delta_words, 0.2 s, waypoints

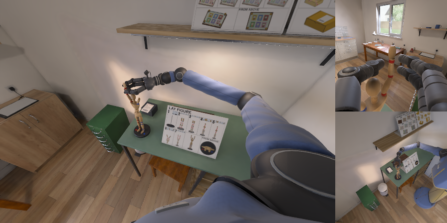R -252 379 596, -93 11 -34, -34 0 94, 29, tips 0 -27 177, 15 25 178, -15 25 178. Base. Head -22 44. Camera 780, 0 69 72, 100 0 0

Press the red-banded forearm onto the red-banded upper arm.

R down 6 tipright 1 open 1t500500500i500501500m500499500 B500500500
